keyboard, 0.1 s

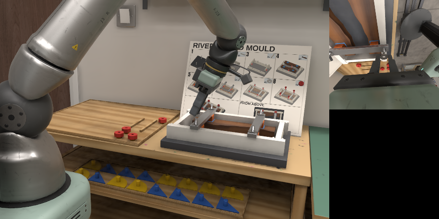R 92 254 916, -37 92 13, -36 -1 -93, 23. Base. Camera 375, 0 27 96, 100 -2 0

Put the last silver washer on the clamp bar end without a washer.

> f2 x10
